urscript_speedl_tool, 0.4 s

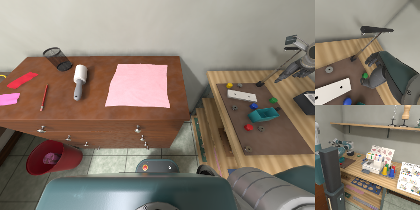R 618 382 388, 0 100 0, 84 0 54, 47, tips 15 16 125, 24 77 125, 7 78 126, -10 41 66, -21 39 59. Base. Head 0 59. Camera 542, 0 86 52, 100 0 0

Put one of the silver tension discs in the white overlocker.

speedl(in_tool([0.170, -0.046, 0.132, -0.01, -0.01, 0.22]), a=5)
rq_move(130)
set_thumb([0.000, 0.000, 0.000])
set_index([0.000, 0.000, 0.000])
set_middle([0.000, 0.000, 0.000])
set_ring([0.000, 0.000, 0.000])
set_little([0.000, 0.000, 0.000])
set_base([0.000, 0.000, 0.000])
set_head([0.00, 0.00])
